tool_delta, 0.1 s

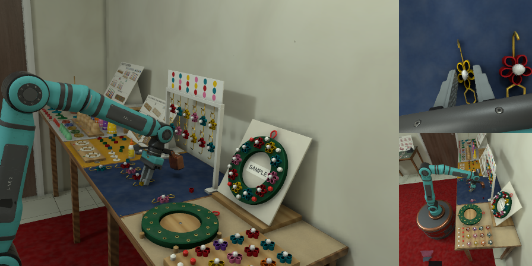R -202 586 1300, -27 94 -21, -62 0 79, 26. Base. Camera 601, 2 26 96, 100 -6 0

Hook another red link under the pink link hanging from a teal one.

R505501485497491499496 B500500500
